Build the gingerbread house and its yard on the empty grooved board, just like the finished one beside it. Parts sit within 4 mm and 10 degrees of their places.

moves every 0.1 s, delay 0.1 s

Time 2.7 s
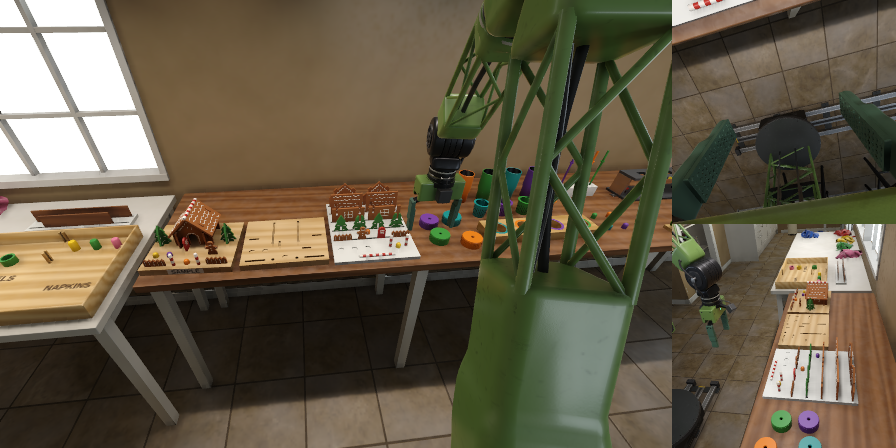C536 R564623420500600500600500510104e553479339

hold
B500505500
B500517500
B500532499
B500544499
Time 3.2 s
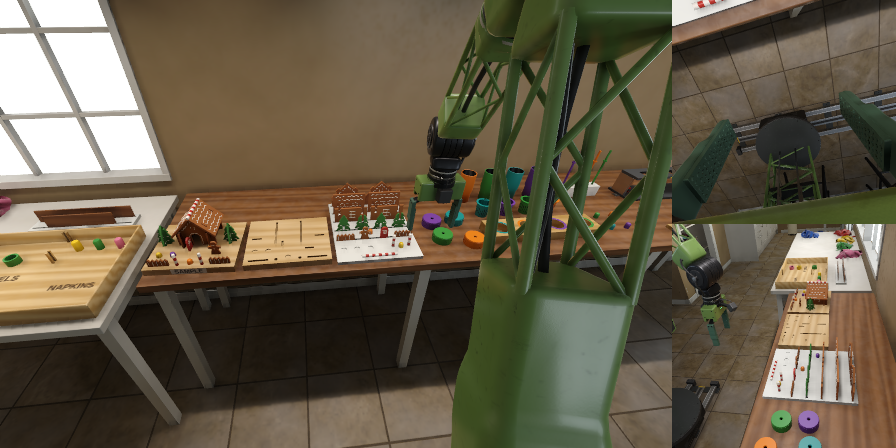C536 R564624420500600500600500510104e555479339

B500549499
B500547499
B500539499
B500525499
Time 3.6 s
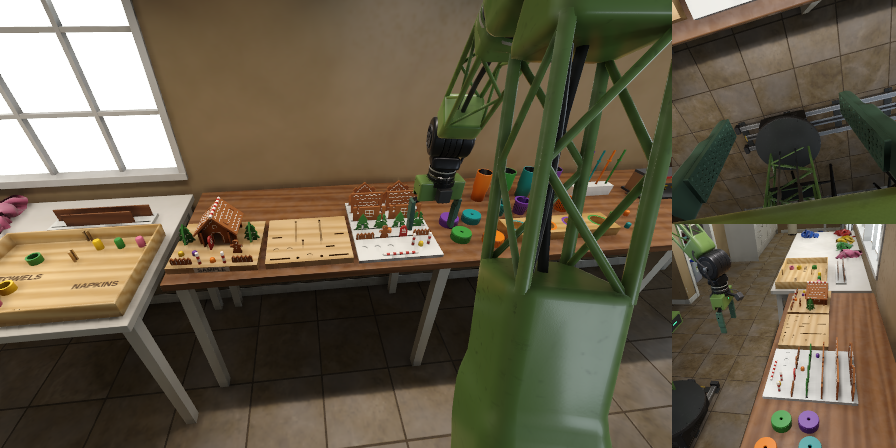C536 R564623420500600500600500510104e556479339

B500510500
hold
hold
hold
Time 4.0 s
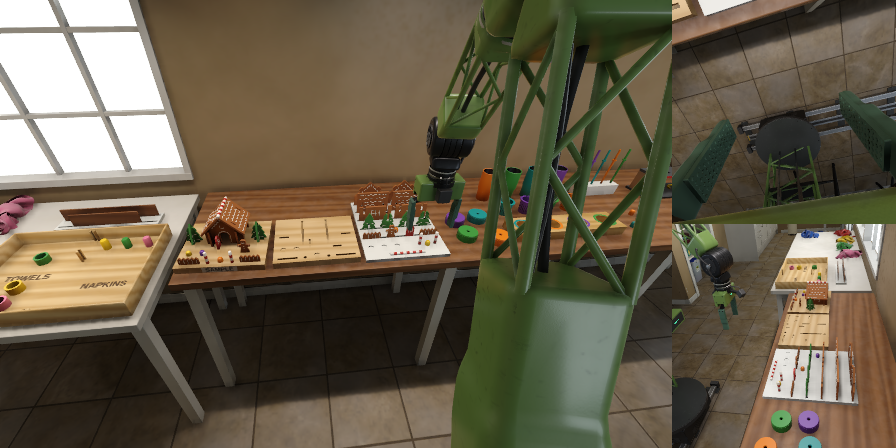C536 R564623420500600500600500510104e553479338

hold
R500501501500500500460
R502503506500502500460
R505507512500505500460
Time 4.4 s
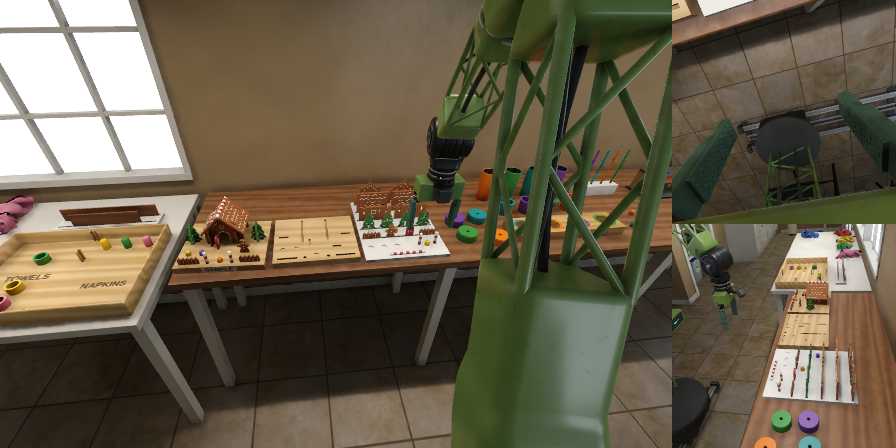C536 R564624420500600500600500510097e553479339

R509512519500508500460
R511515525500510500460
R513518531500513500469
R514520535500516500500
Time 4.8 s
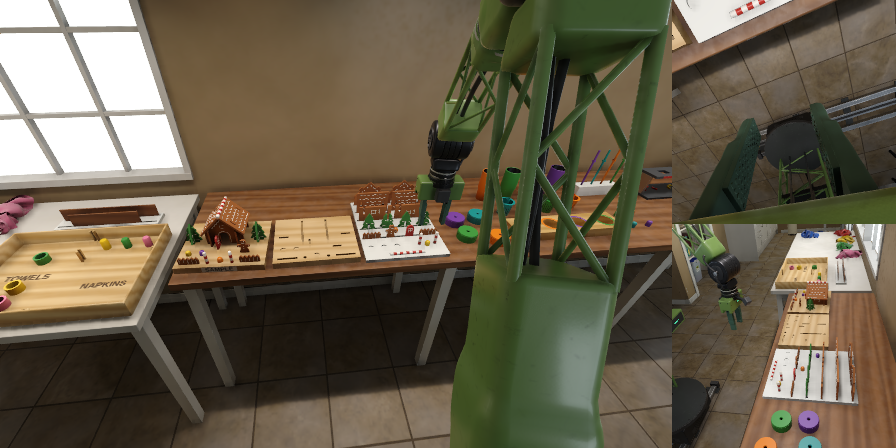C536 R568629429500600500600500497041e556483347

R515522536500517500500
R515522536501518500500
R515521535501518500500
R515521534500518500500
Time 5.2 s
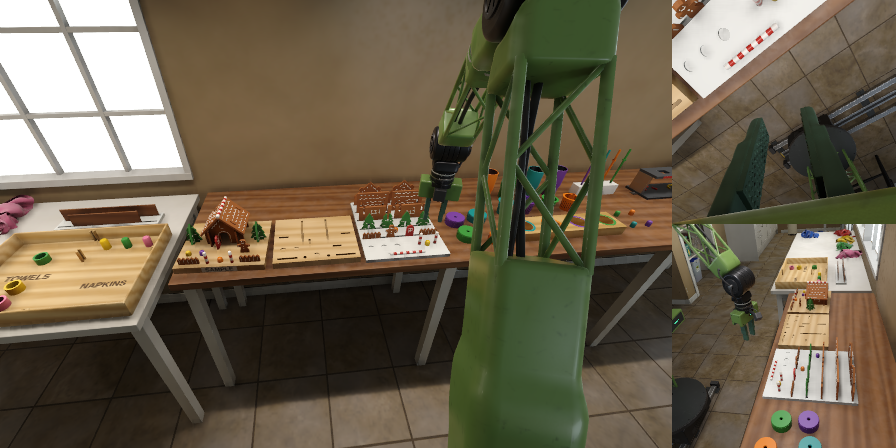C536 R575638445500600500596500471032e560492362

R514523533500518499500
R513525531501518499500
R512528530501518500500
R512530529501518500500
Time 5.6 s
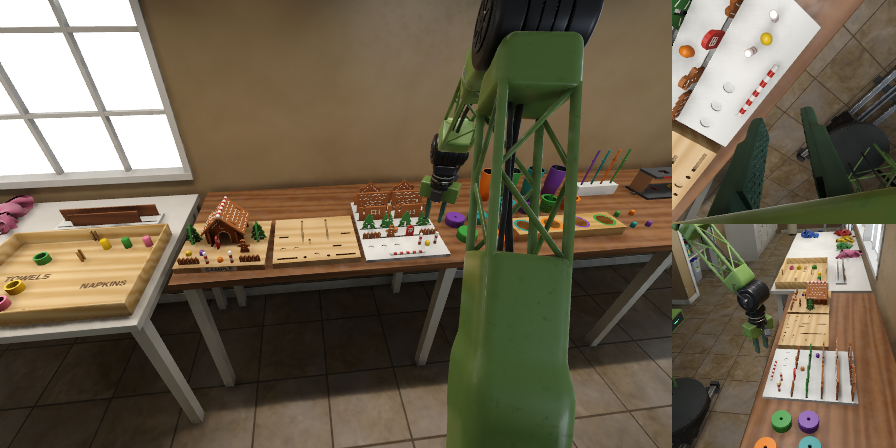C536 R581648458500600500584500446032e565503375

R511535526500518500500
R509538523500517500500
R508540519501515500500
R506538514501513500500
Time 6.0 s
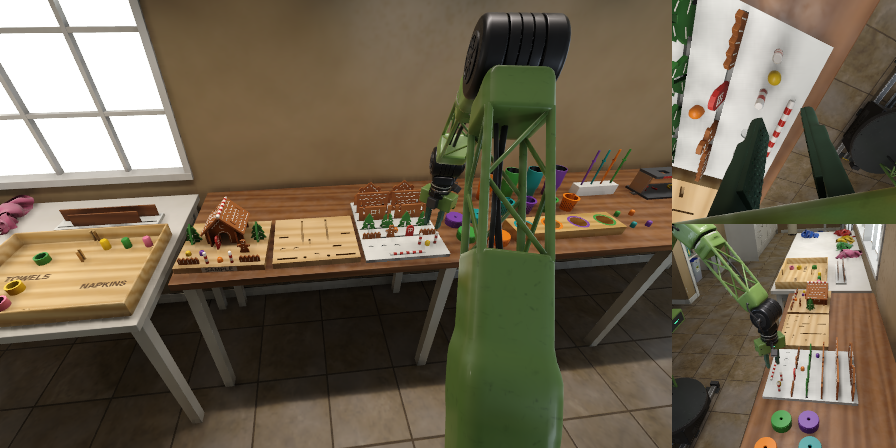C536 R585664469500600499567500426032e569516389

R504533508500509500500
R502528505500505500500
R501522502
R501517501
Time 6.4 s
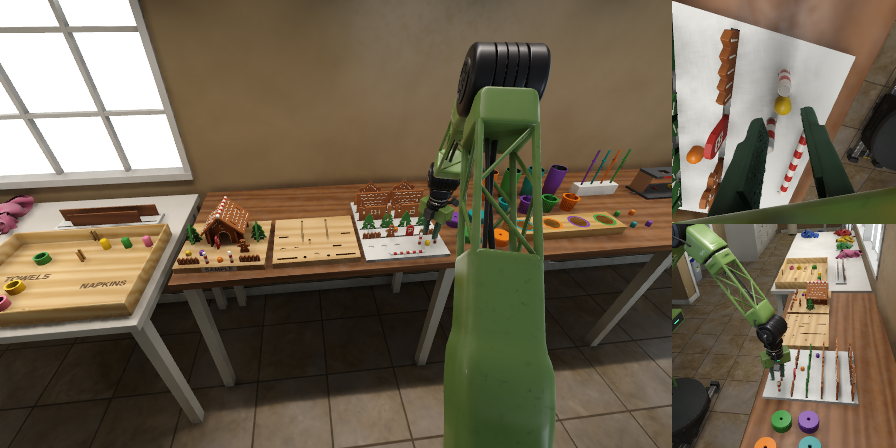C536 R587678473500600499558500419032e571527397

R500510500
hold
R500499500
hold
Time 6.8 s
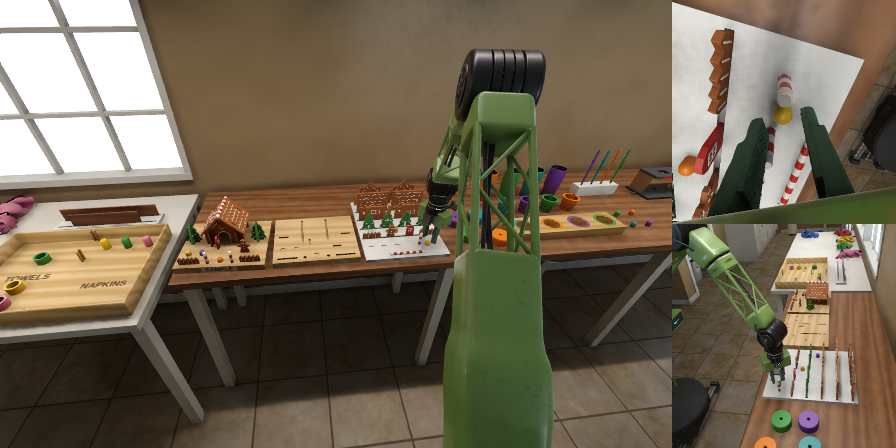C536 R587681473500600500558500419032e572530400

hold
hold
R500501500500502499500
R500502500500504499500
R499503500500506500500
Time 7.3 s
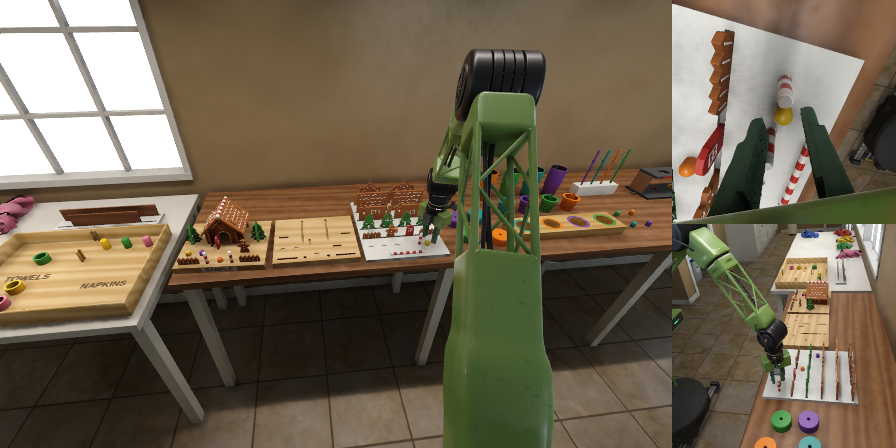C536 R587681473500600500557500418032e572530400

R499504500500508500500
R499507500500507500500
R499510500500504500500
R500511499500502500500
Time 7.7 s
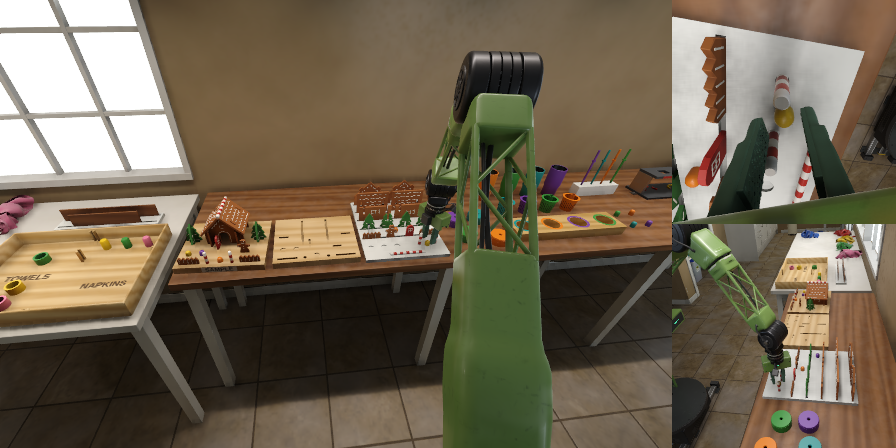C536 R586683473500600500549500413032e572531401

R500509499
R500505500
hold
hold
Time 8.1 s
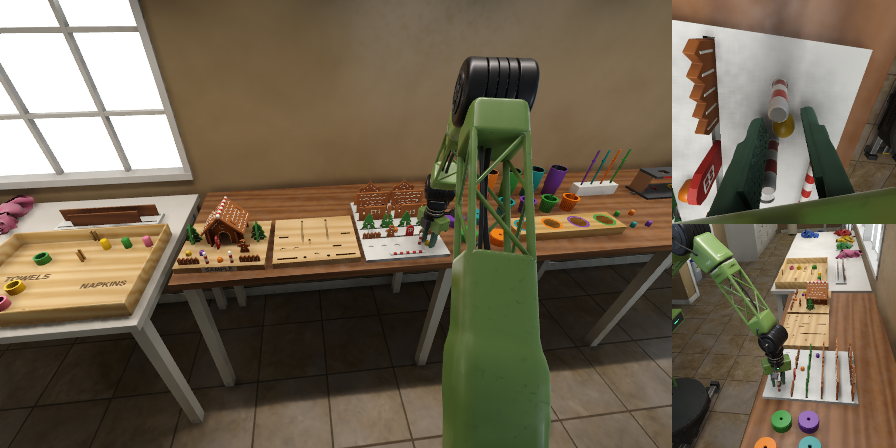C536 R586687473500600500547500412032e572533402

R500500500500500500480
hold
hold
hold
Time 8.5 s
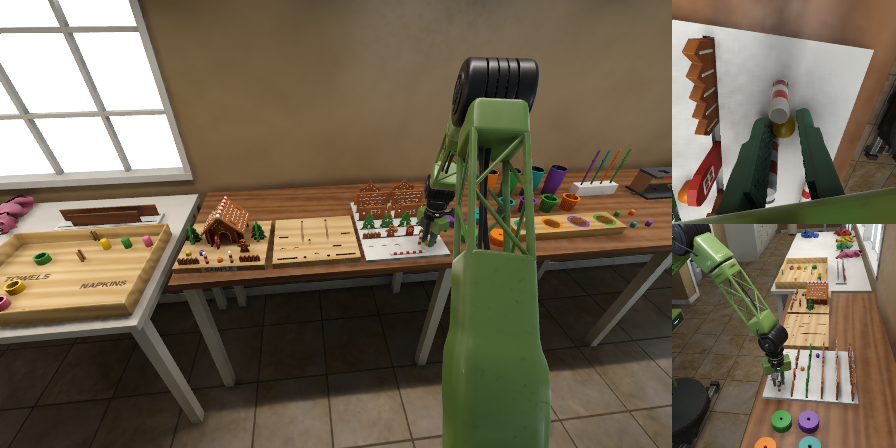C536 R586687473500600500547500412019e572533402

hold
hold
R500500500500500500492
hold
hold
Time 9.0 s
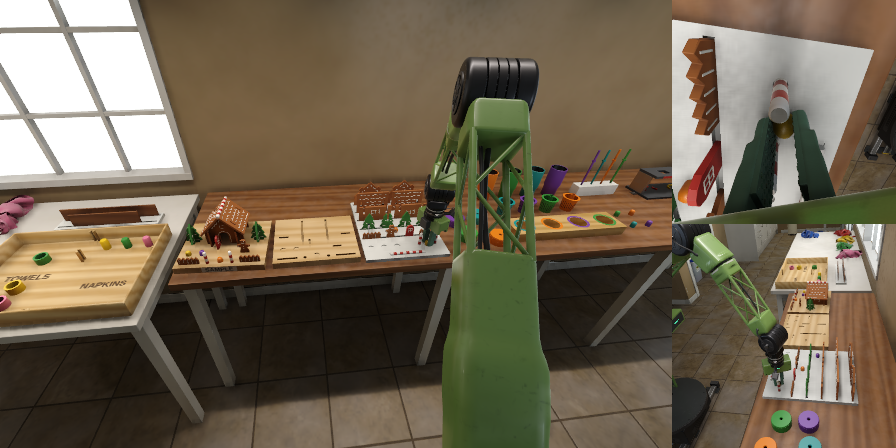C536 R586687473500600500547500412018e572533402

R500491500
R500481500
R499470500
R497465500
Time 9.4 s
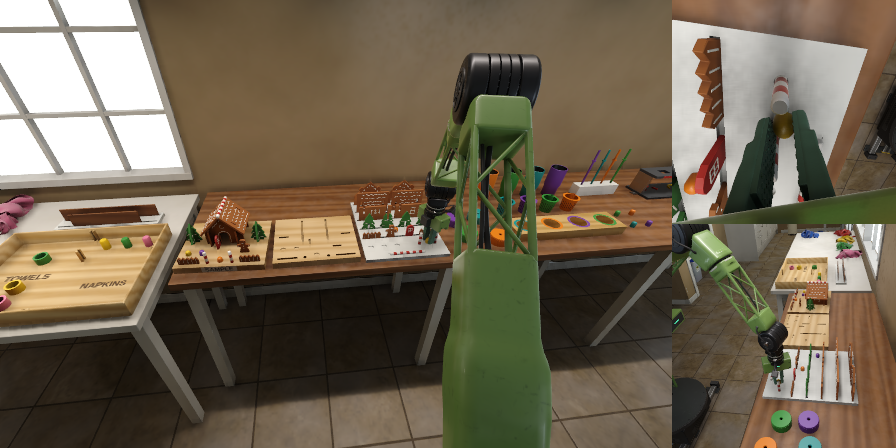C536 R586683473500600500547500412018e571531401

R492456499500501500500
R485451498500502500500
R475452498500503500500
R466459498500504500500
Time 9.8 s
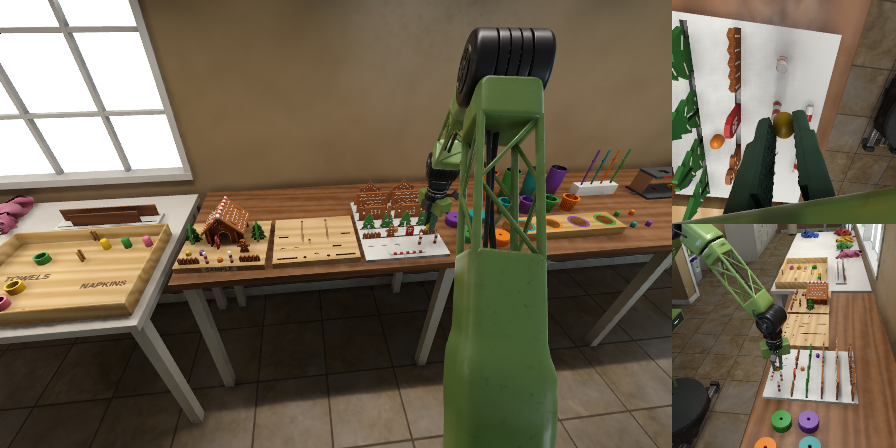C536 R583665472500600500546500411018e568520392

R456472497500505500500
R448486496500504500500
R445499496500504500500
R445507496500505500500
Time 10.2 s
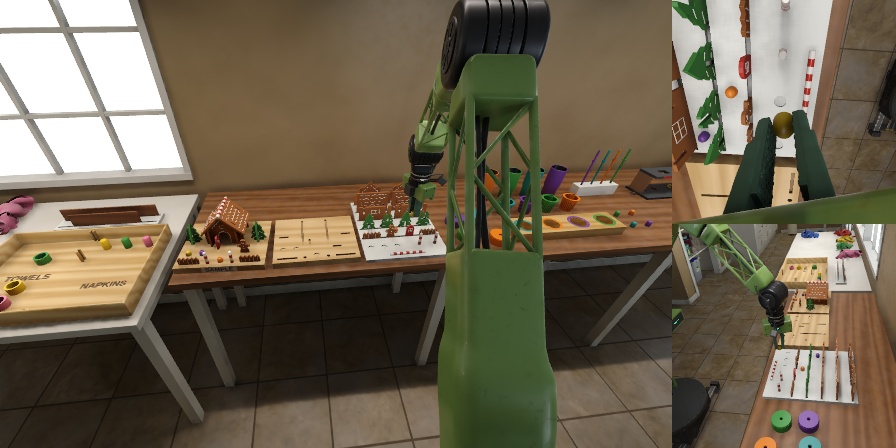C536 R565652471501600501540500409018e556511386

R445512496500505501500
R445514496500504501500
R446514496500504500500
R445514496500505500500
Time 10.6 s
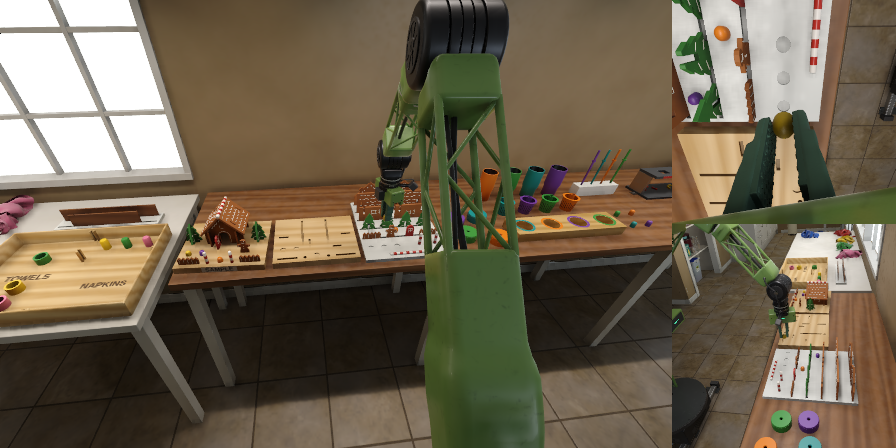C536 R541656470501600501534500406018e542512387

R445513496500505500500
R446514496500505501500
R445514496500505501500
R445514496500505500500
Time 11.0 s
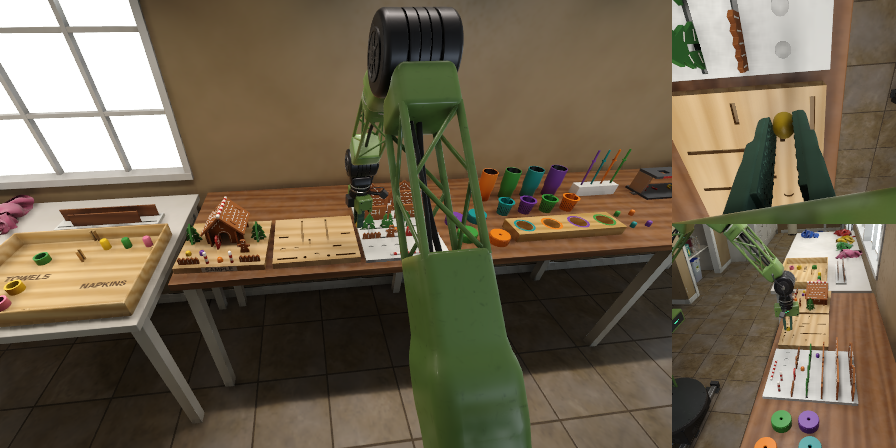C536 R517662468501600500527500404018e527515389

R445513496500504500500
R446513495500504500500
R446514495500504501500
R445515496500505501500
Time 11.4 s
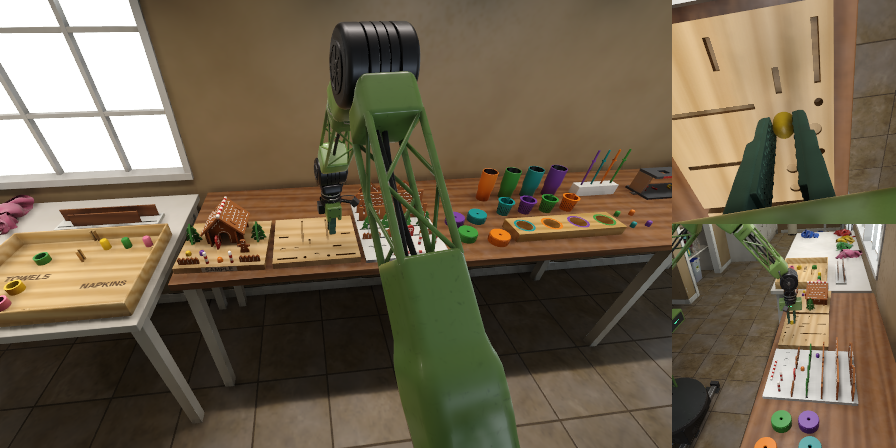C536 R493668466501600500520500402018e512520390

R446514497500505500500
R447514496500504500500
R451514496500503500500
R457513496500503501500
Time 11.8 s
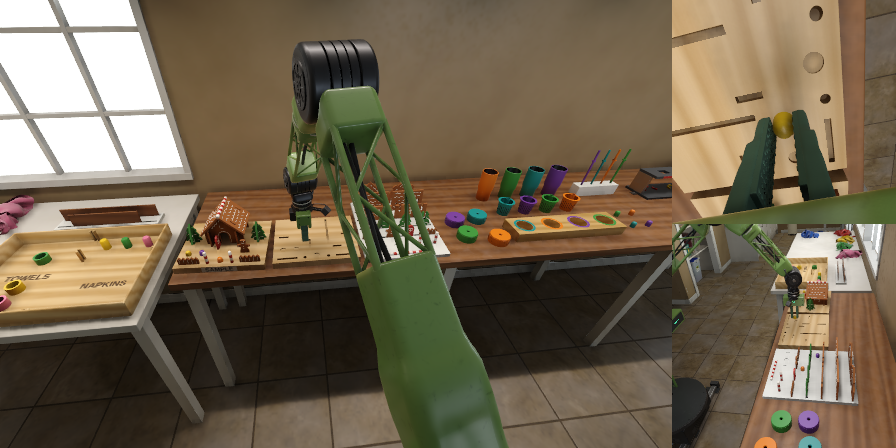C536 R470675465501600500513500401018e497526391

R464512497
R472511498500502500500
R482510499
R491510500
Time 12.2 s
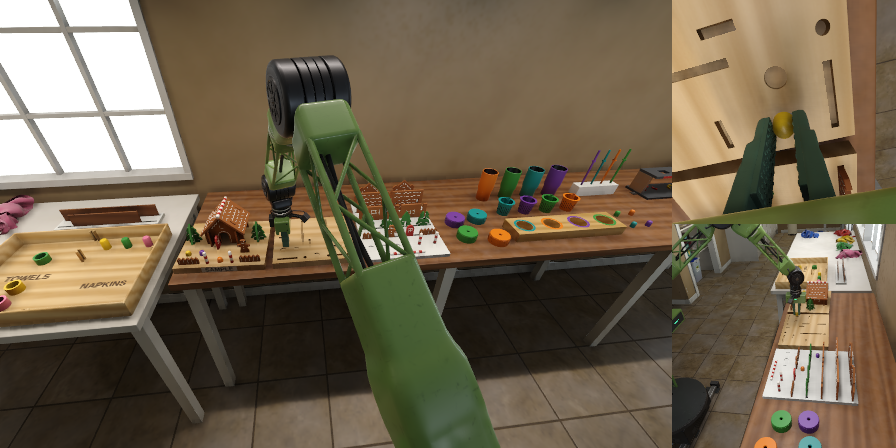C536 R454680464501600500510500400018e486532392

R497505500
hold
R500500500
hold
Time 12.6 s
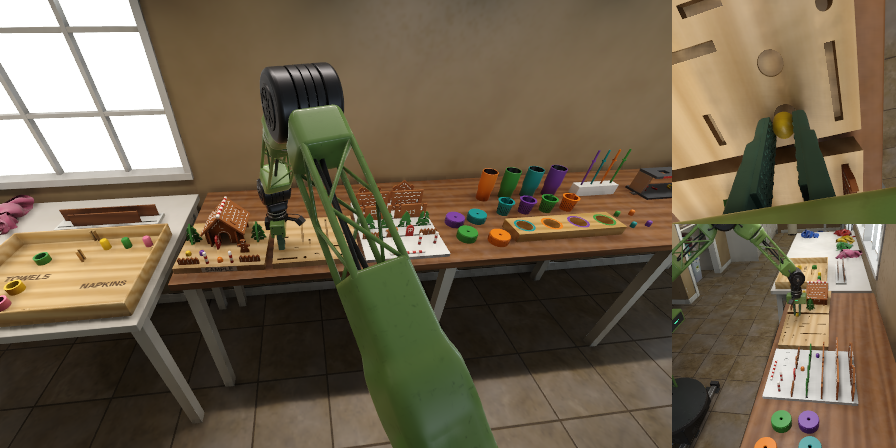C536 R452682464501600500509500400018e484534393

hold
R501501499
R502502498
R502504498
R500505500
R500506501
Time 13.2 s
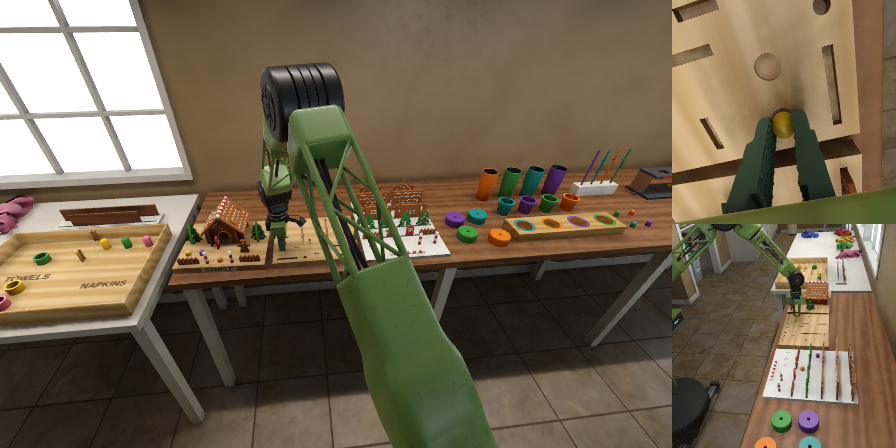C536 R452683463501600500509500400018e484534393

R500504500
R500502500
hold
hold
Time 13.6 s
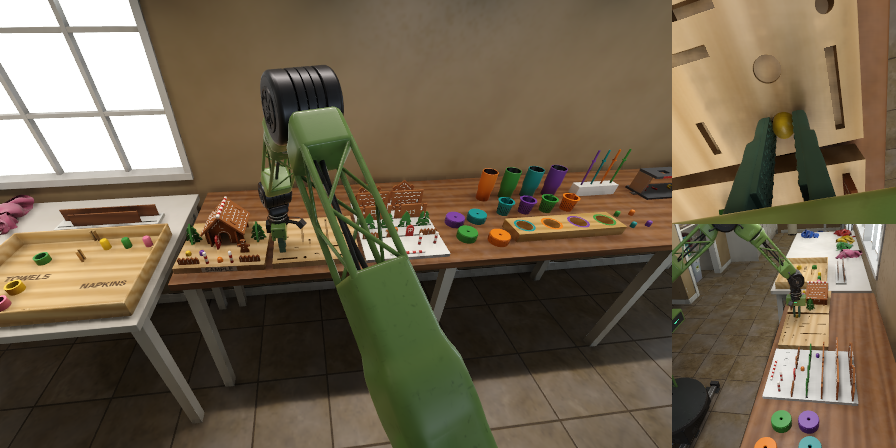C536 R452685463501600500509500400018e484536394

hold
R500500500500500500514
hold
hold
hold
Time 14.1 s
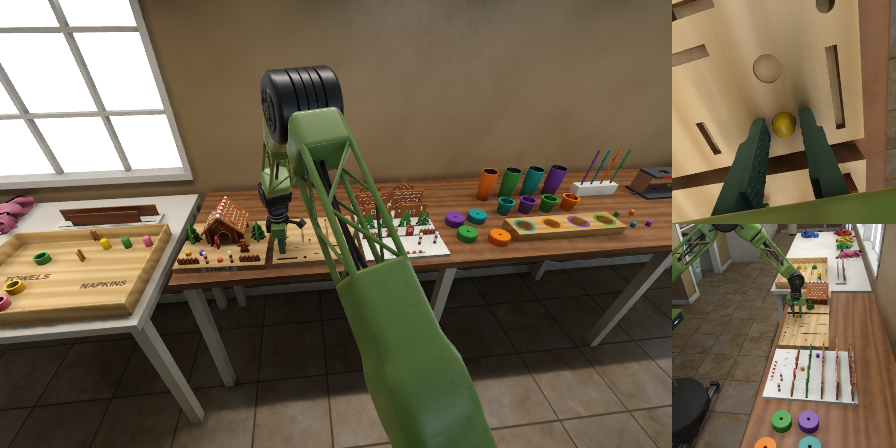C536 R452685463501600500509500400032e484536394

hold
hold
R500493500
R502486501
R510481505501496500500
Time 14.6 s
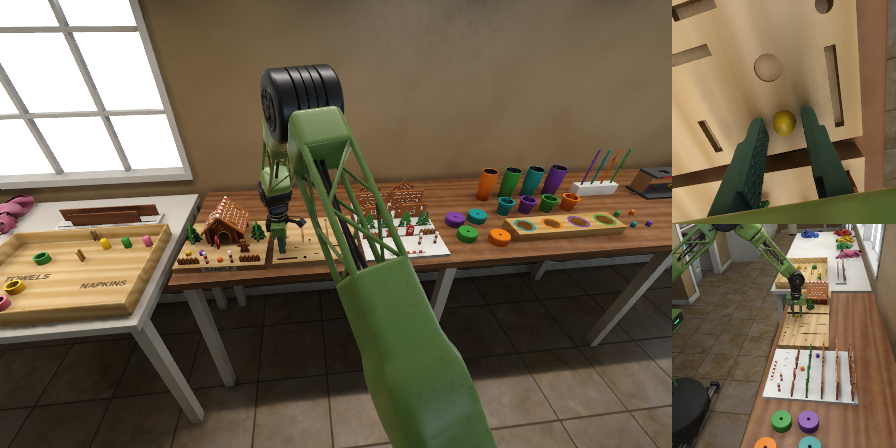C536 R452683463501600500509500400032e484535393

R520482511500492500500
R531483516500487500500
R537485520500484500500
R538487520500483500500
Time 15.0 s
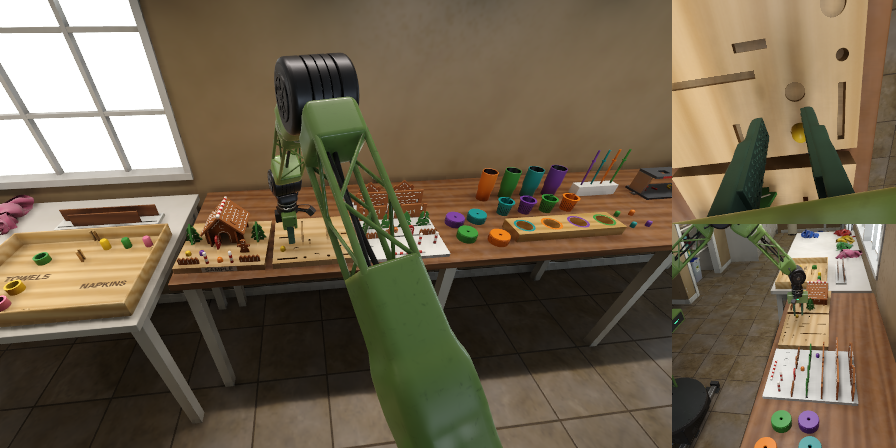C536 R462676468501600500524500403032e491531393

R538488520500482500500
R537489520500481500500
R536489520500481500500
R535490519500482500500
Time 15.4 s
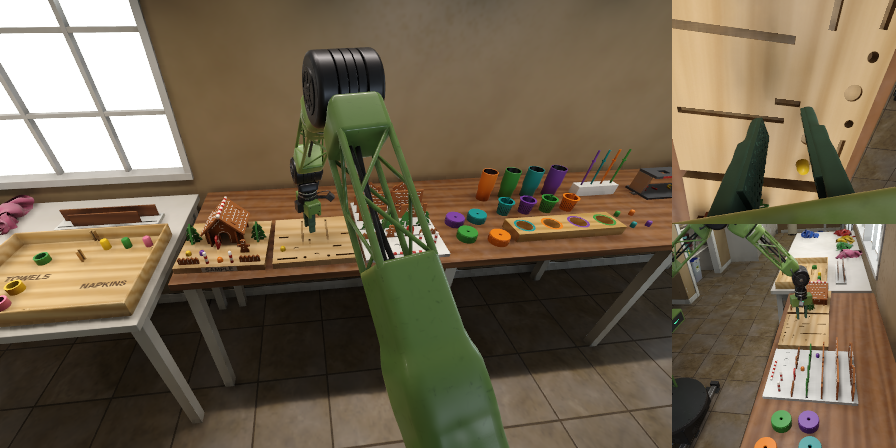C536 R478670477500600500549500413032e502529395

R535490518500482500500
R534490518500482500500
R534491518500482500500
R534491519500482500500
